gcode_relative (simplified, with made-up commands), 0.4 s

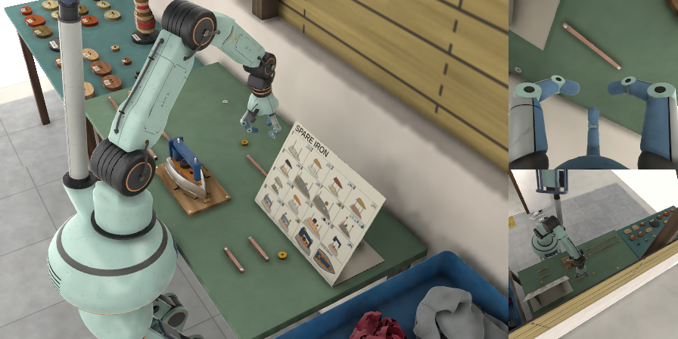R 484 163 141, 10 1 -99, -11 99 0, 45, tips 0 -30 132, 26 16 132, -27 16 132. Base. Camera -335 -1155 1246, 39 67 -63, 86 -51 0

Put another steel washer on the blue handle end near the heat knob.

G91 G1 X62.1 Y-38.0 Z-16.6 A3.5 B-0.7 C-26.7 S44.4
